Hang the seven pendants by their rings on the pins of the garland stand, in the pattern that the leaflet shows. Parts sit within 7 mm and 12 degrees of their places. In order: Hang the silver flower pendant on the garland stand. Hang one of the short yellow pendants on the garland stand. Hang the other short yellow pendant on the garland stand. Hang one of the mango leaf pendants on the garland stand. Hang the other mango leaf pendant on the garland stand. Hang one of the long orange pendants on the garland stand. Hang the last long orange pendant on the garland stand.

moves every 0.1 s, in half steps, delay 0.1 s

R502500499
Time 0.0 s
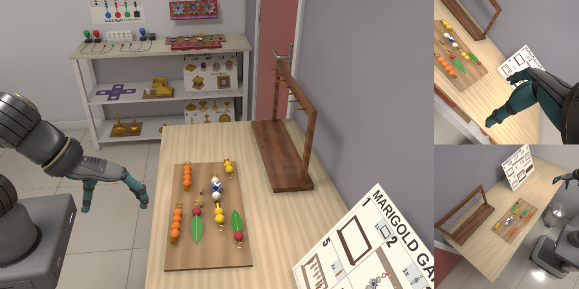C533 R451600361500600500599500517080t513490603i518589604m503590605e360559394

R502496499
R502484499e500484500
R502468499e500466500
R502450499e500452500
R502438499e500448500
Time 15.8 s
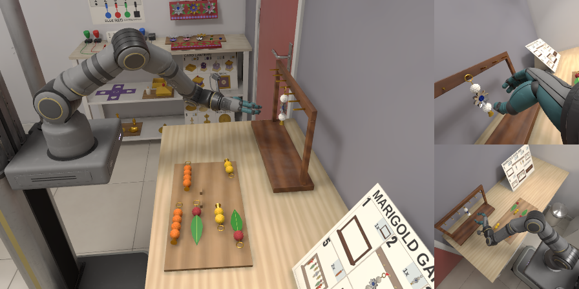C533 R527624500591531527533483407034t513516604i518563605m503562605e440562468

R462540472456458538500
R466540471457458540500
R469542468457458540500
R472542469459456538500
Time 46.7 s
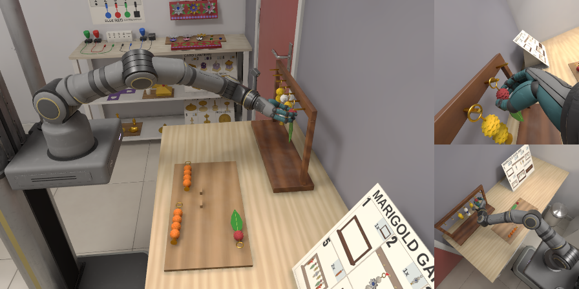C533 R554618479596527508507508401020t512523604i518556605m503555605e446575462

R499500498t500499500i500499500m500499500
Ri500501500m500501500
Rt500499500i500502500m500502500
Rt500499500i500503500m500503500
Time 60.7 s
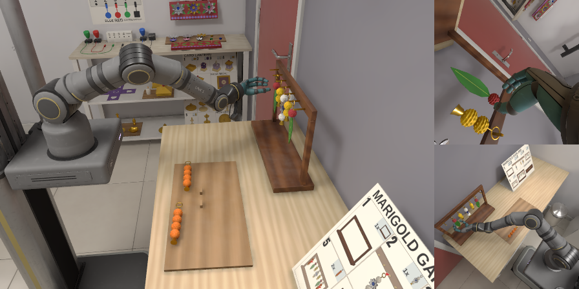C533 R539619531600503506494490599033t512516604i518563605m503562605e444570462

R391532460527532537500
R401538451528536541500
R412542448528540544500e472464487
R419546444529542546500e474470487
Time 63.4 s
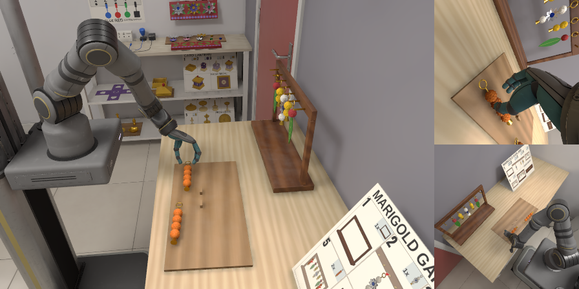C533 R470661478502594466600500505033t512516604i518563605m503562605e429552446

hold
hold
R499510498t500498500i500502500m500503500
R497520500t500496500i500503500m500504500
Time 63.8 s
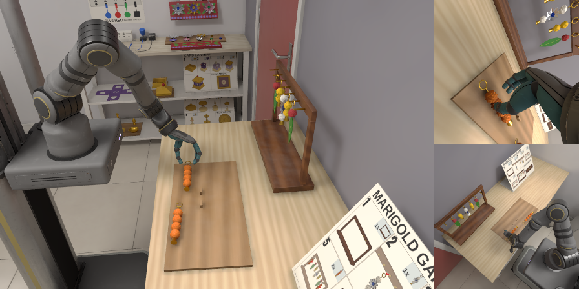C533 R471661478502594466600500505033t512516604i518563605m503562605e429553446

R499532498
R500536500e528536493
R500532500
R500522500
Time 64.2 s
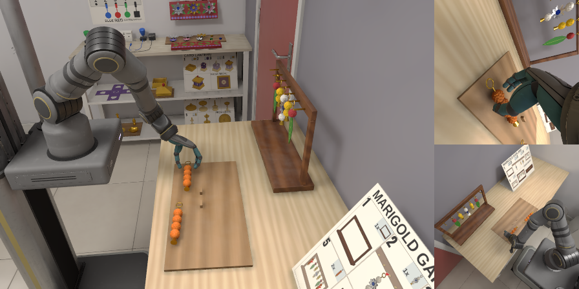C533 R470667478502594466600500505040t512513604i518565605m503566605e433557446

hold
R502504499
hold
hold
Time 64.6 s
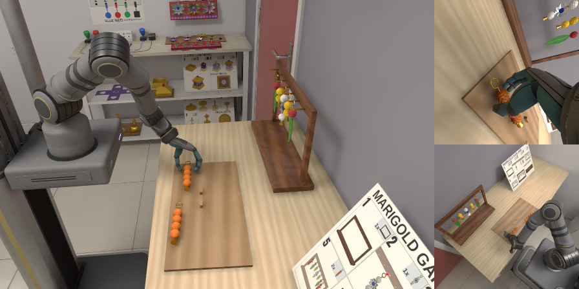C533 R471669478502594466600500505040t512513604i518565605m503566605e435560445

R500500500
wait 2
Rt500506500i500495500m500494500
Rt500512500i500489500m500488500
Rt501503500i500498500m500499500
Rt501508499i500495499m500498499
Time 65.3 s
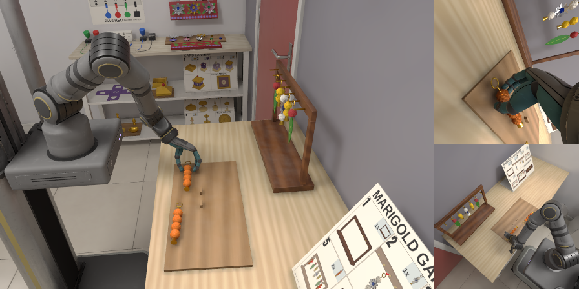C533 R470669478502594466600500505026t512520604i518559605m503558606e435560445

Rt500502500i500496500m500496500
Rt500503500m500495500
Rt500497500i500501500m500495500
Rt501504499i500498499m500500499
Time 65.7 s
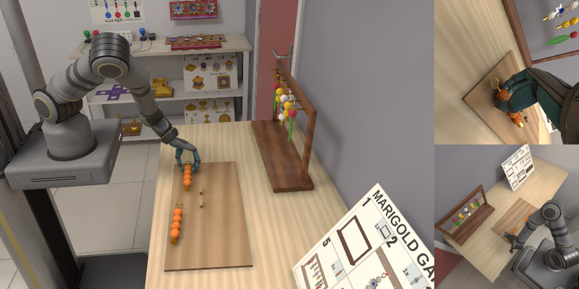C533 R471669478502594466600500505023t513521604i518557606m503556606e435560445

Rt501511498i500495499m500499499
Rt501514497i500492498
R500494500m501498499
R500484500t501512497i499490497m501496499
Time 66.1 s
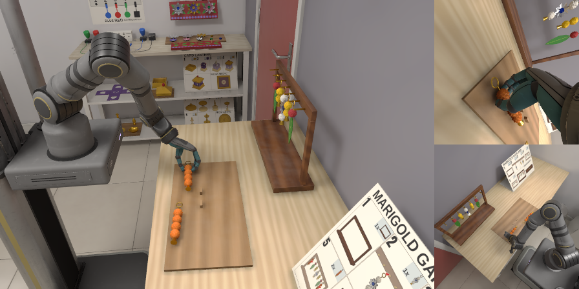C533 R470669478502594466600500505021t513523604i518557605m503556605e435560445

R504466499504504499500
R516446497509512495500
R535434495517524489500t502513497m500496499
R557432495523536481500e466470489
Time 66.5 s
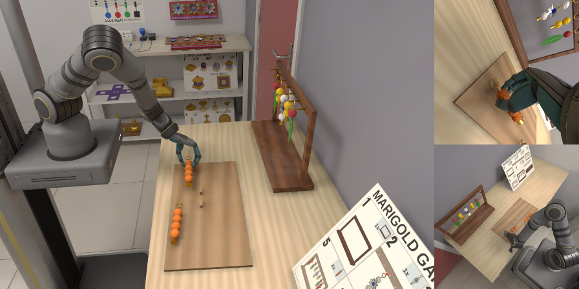C533 R472662478502595469600498501021t513523604i518556605m504556605e431556445

R576434493530546476500t502514496e477484485
R586438489533550471500i499490498e490496485
R591440488533550468500e497502487
R591444486534550465500
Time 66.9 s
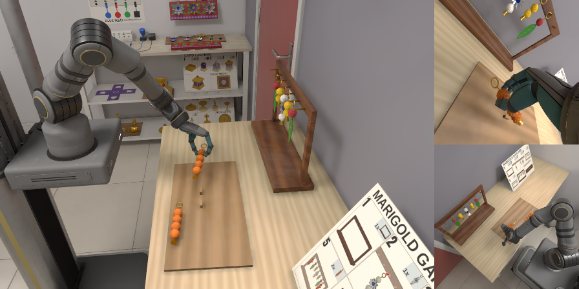C533 R485651477510598484595486473020t513523604i518557605m503556605e426551443

R591446486534550462500
R590446484533548461500
R589448482534546460500
R587450481533544458500e521526494
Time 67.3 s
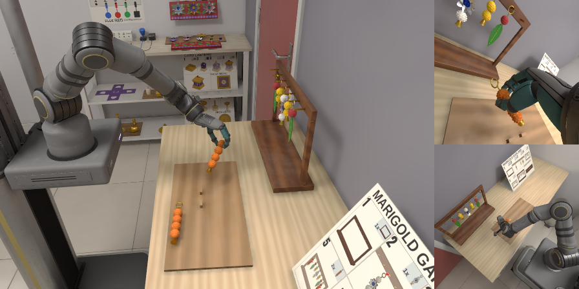C533 R501642475529596499578476442020t513523604i517557606m503556605e427553442

R586452479535544457500e524530491
R585454481535542454500
R583454479535540454500
R581456479535538454500
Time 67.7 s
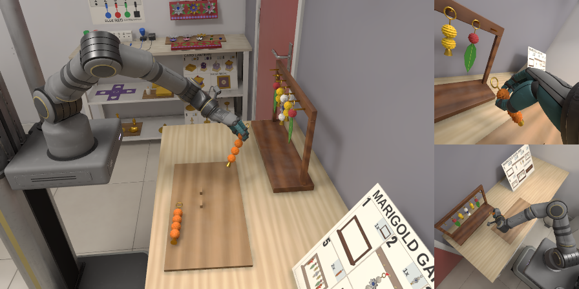C533 R517633472553584507553474419020t513523604i517557606m503556605e431558441

R579456477536536453500
R576458477538536451500
R574458477539532453500
R571460476539530453500e527544501
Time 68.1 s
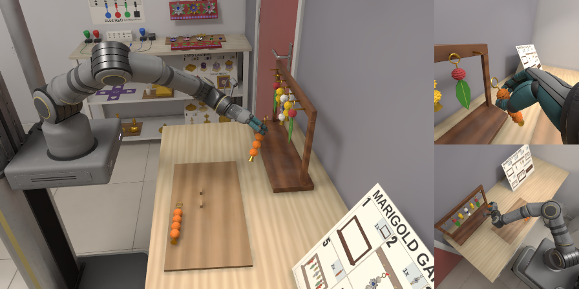C533 R532625469576564510527483405020t513523604i517557606m503556605e436563442

R564466477537526457500
R553474483534522462500
R538480487527516470500
R525488493519512479500
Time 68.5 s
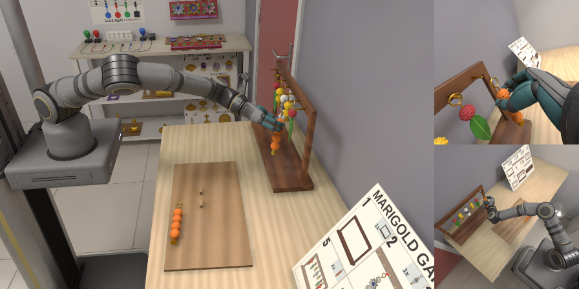C533 R543618465591542508509500400020t513523604i517557606m503556605e440571443

R513492494510506487500
hold
hold
hold
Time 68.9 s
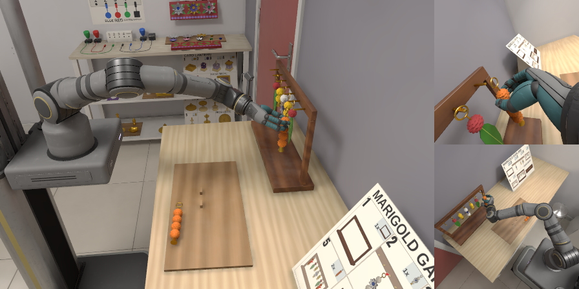C533 R546617464594534507506506400020t513523604i517557606m503556605e442573443

R500500500
hold
R506500501499500498500
R514498502495500497500
R525496503493500495500
R534496504
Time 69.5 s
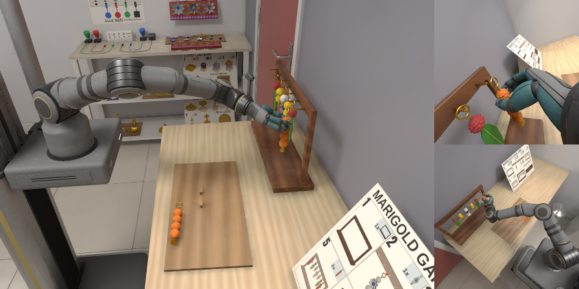C533 R547617465594533507506504400020t513523604i517557606m503556605e442574444

R535500502497500497500t501513496i500489497
R534502501
R526504500
R516506500
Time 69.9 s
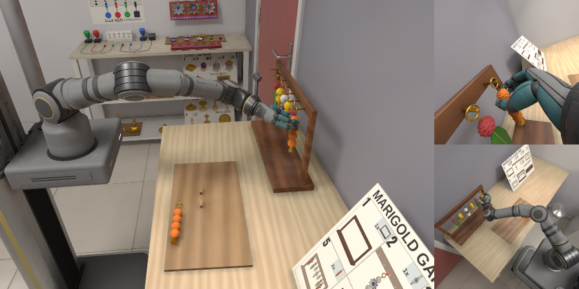C533 R554617465595532506506502400020t513523604i518557606m503556605e445577448

R507506499
R503504500
hold
hold
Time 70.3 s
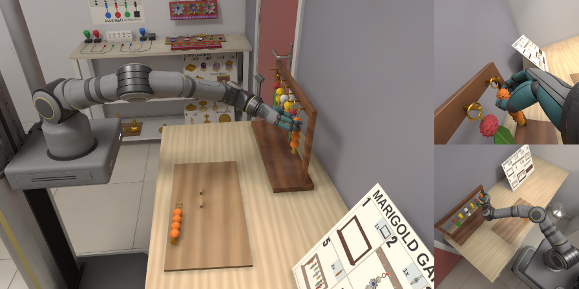C533 R555618465595531506506502400020t512523604i518556606m503556605e446579449

hold
hold
hold
R499498498
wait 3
Rt501507498i500494498m500498499
R499502498t501500500i500499500m500499500
Rt500499500i500501500m500501500
Rt500499500i500502500m500502500
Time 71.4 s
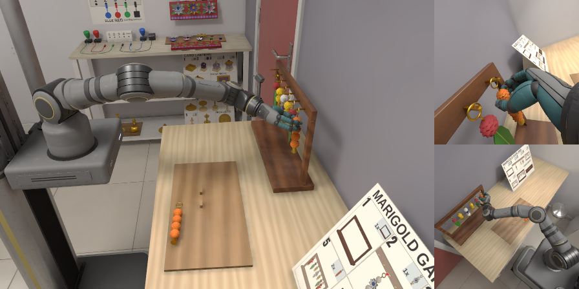C533 R555618465595531506506502400022t513521604i518557606m503556605e446579449

Rt500499500i500503500m500503500
Rt500498500i500503500m500503500
Rt500495500i500504500m500505500
Rt500496500
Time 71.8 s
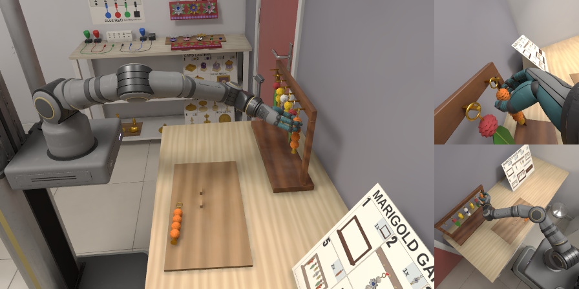C533 R555618465595531506506502400027t512520604i518560606m503559605e446579449

R500498500
hold
Ri499500500
hold
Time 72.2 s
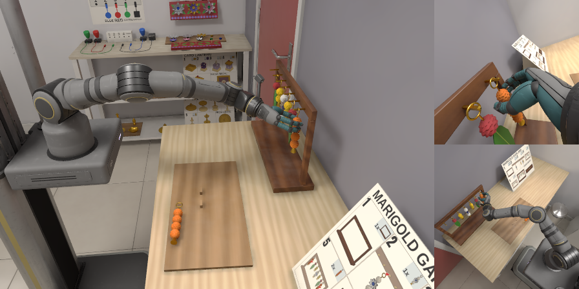C533 R555618465595531506506502400033t512517604i518563606m503563605e446579449

hold
hold
hold
hold
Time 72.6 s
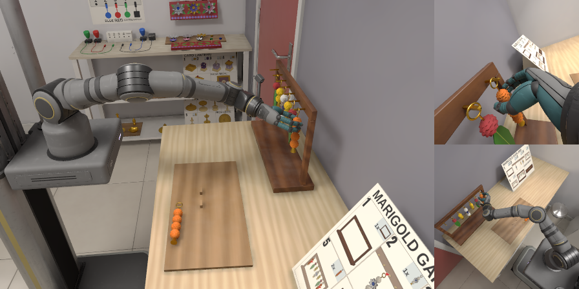C533 R555618465595531506506502400033t512516604i517563606m503563605e446579449

hold
hold
R493498498
R483494498
R463488496
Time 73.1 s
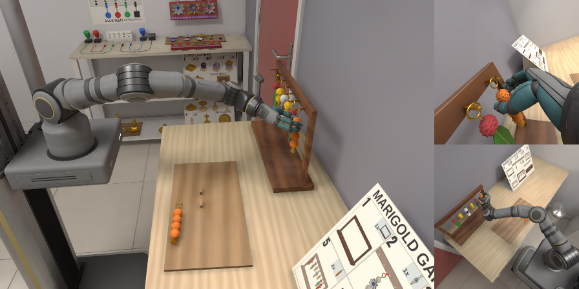C533 R555618465595531506506502400033t512516604i517563606m503563605e446579449

R442482492503502503500
R418478484509502508500e459444449
R396480473517504515500e443436436
R384492458524508524500e428436427
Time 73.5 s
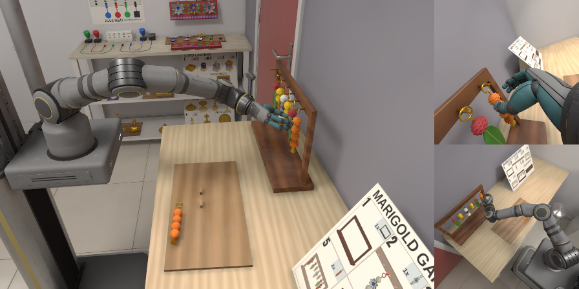C533 R546616464594533506505504400033t512516604i517563606m503563605e442572444

R378506444529512533500
R382522436531518539500
R389532433532522543500
R398540434529526546500e441482452
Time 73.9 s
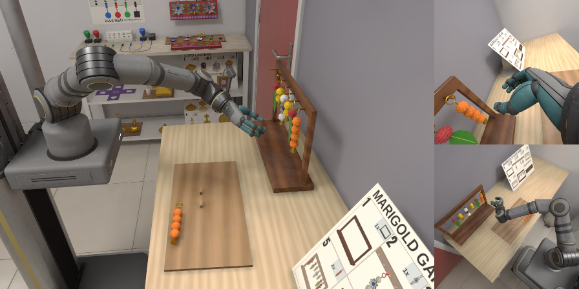C533 R525616456588547507497520402033t512516604i517563606m503563605e429562432

R403546437526530548500e455496460
R407552439522536549500
R410556442517542550500
R416558447513548548500
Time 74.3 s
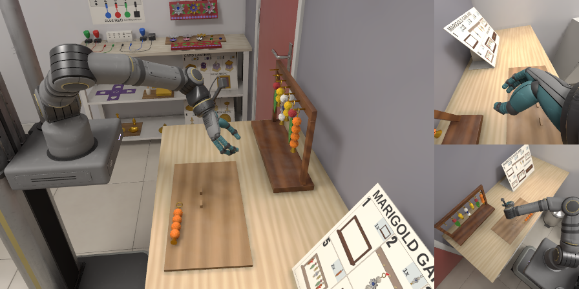C533 R507625444573568502474531409033t512516604i517563606m503563605e420559424

R418560453510550544500
R422560458507554541500
R426558462505558537500e526534494
R430558467502560534500e531542493
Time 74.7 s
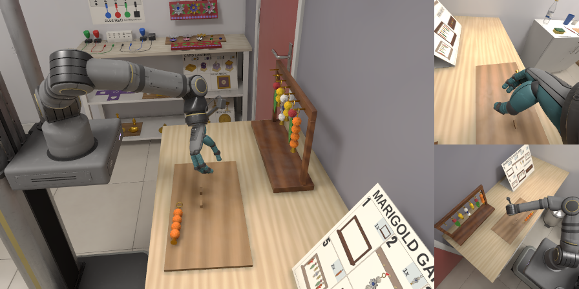C533 R492635435552585489441526423033t512516604i517563606m503563605e420562423

R435558470499562531500
R436558475499562527500
R441558478498564522500
R445556483498564520500
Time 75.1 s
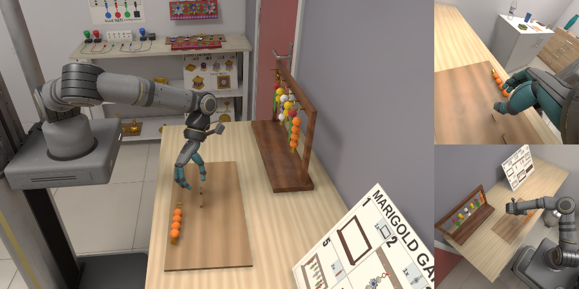C533 R480646429528593475414513450033t512516604i517562606m503563605e425569422

R450556486498562517500
R460550491497554513500e517530502
R469544494498544510500e514522504
R482532497498532504500
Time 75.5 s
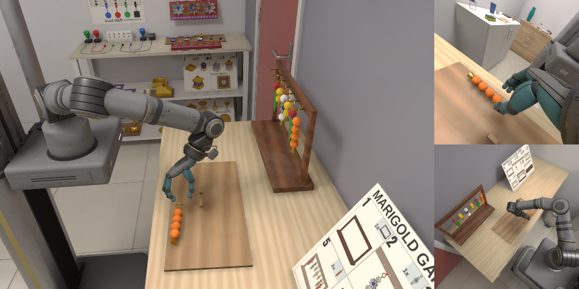C533 R470656426507594467401502485033t512516604i517562606m503563605e428576421

R490524498500520503500
hold
R499506498500504500500
hold
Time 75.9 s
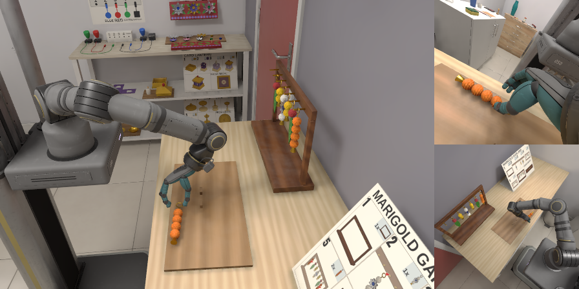C533 R467660426500594466400500500033t512516604i517562606m503563605e430579421

hold
hold
R503512500t500497500i500503500m500502500
R503524500t500496500m500503500
R503536500m500503500
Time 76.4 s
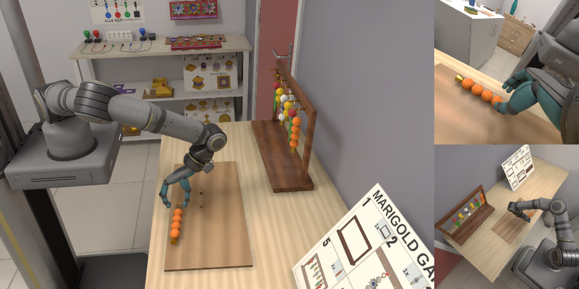C533 R467661426500594466400500501034t512516604i517563606m503563605e430579421

R501536502
R500532500
R500522500
hold
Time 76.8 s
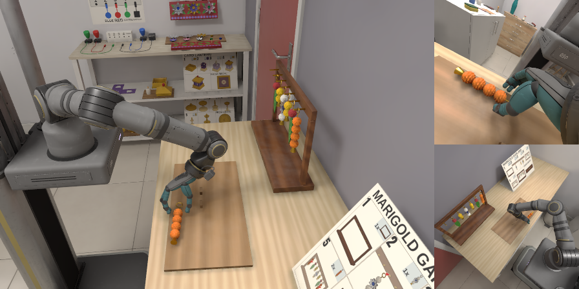C533 R467667426500594466400500501040t512513604i517565606m503566605e432583422

R500504500
hold
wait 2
Rt500503500i500496500m500497500
Rt500509500i500491500m500492500
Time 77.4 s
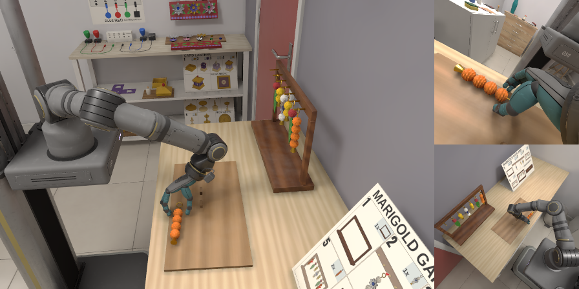C533 R467669426500594466400500501040t512513604i517565606m503566605e432584422

Rt500507500i500493500m500493500
Rt501506499i500497499m500498499
Rt501510498i500494498m500497499
Rt501513497i500492498m500496499
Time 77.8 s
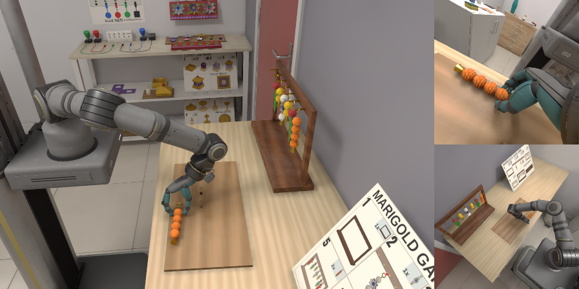C533 R467669426500594466400500501026t513520604i517558605m503560605e432584422

R500498500
R500488500i500492498
R501474502t502510498i500490498m500498500
R506452508503506495500i499489498
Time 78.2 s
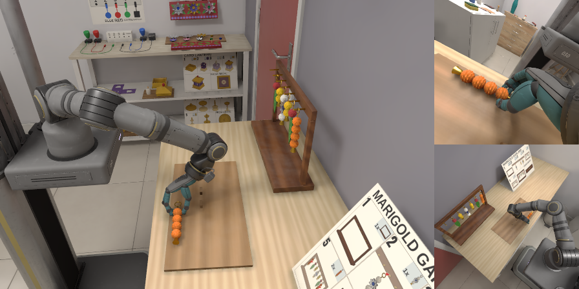C533 R467668426500594466400500501020t512524603i518558605m503556604e432583422

R514436520508516488500t502511497i499489497m500498499
R528428544518528478500t502512497i499488497m500497499e476466489
R541432570523536468500t502513497e476472489
R552438589527540463500
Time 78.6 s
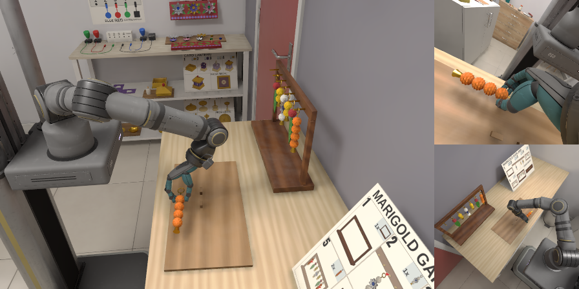C533 R471657431505596471401508512020t512524604i518557605m503555604e429578421

R559446602530542461500
R564450608531542459500
R566454611533540458500
R567456615533538458500
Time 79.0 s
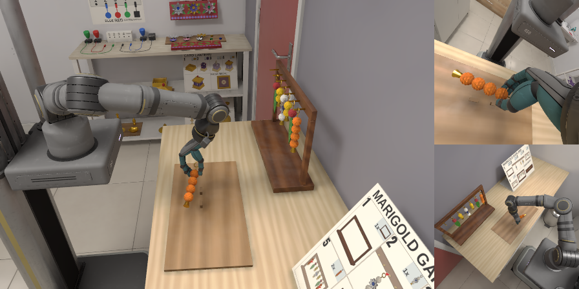C533 R481648448522596484412527538019t512524604i518557606m503555604e426574420

R567458618533536458500
R569460621533536458500
R569462621534534460500e508504504
R571462623534532460500
